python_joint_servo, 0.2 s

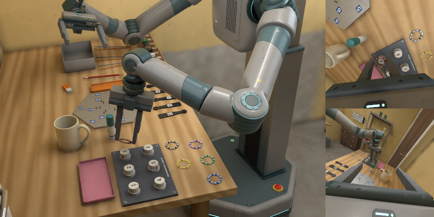R joints 46 25 -16 93 -78 80 -62, 662 -81 253, 8 97 -23, 96 -1 30, 128. L joints 62 44 -56 105 -117 100 -71, 653 281 69, 22 1 -97, -83 52 -19, 44. Torso joints 650. Camera 927 1258 840, -32 -77 -55, -91 40 -3
right.servo_j([0.806, 0.431, -0.278, 1.629, -1.367, 1.397, -1.081])
right.gripper.move(0.128)
left.servo_j([1.089, 0.761, -0.978, 1.828, -2.047, 1.750, -1.244])
left.gripper.move(0.044)
torso.move(0.650)

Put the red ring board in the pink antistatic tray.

left.servo_j([1.084, 0.774, -0.908, 1.760, -1.984, 1.708, -1.192])
left.gripper.move(0.036)
